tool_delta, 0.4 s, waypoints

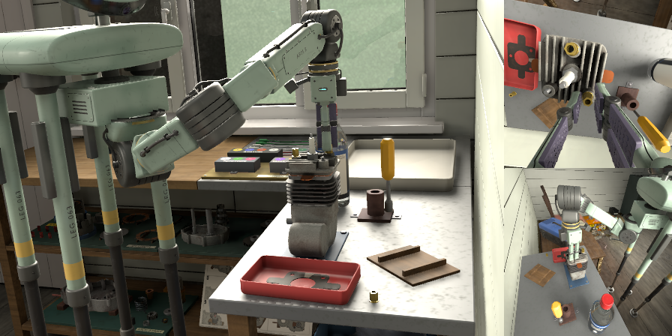R 141 302 1302, 0 100 0, 17 0 98, 20. Base. Camera 536, -2 26 97, 100 8 0

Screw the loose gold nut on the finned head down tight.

R498497500500500395500 B500500500
